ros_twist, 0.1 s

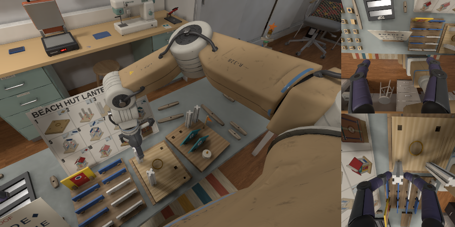R 406 -140 109, 2 0 -100, -100 8 -2, 26, tips 0 -23 145, 0 20 146. L 346 223 344, 0 0 -100, 0 -100 0, 126, tips 0 75 146, 0 -74 147. Base. Head -38 48. Camera 79 -48 677, 52 -41 -75, -62 -79 0

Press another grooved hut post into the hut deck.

right_twist: {linear: {x: 0.000, y: 0.000, z: 0.000}, angular: {x: 0.00, y: 0.00, z: 0.00}}
right_gripper: {position: 0.032}
right_thumb: {thumb_x: 0.000, thumb_y: 0.002, thumb_z: 0.010}
right_index: {index_x: 0.000, index_y: 0.000, index_z: 0.000}
left_twist: {linear: {x: 0.000, y: 0.000, z: 0.000}, angular: {x: 0.00, y: 0.00, z: 0.00}}
left_gripper: {position: 0.126}
left_thumb: {thumb_x: 0.000, thumb_y: 0.000, thumb_z: 0.000}
left_index: {index_x: 0.000, index_y: 0.000, index_z: 0.000}
cmd_vel: {linear: {x: 0.000, y: 0.000}, angular: {z: 0.00}}
head: {pan: 0.00, tilt: 0.00}
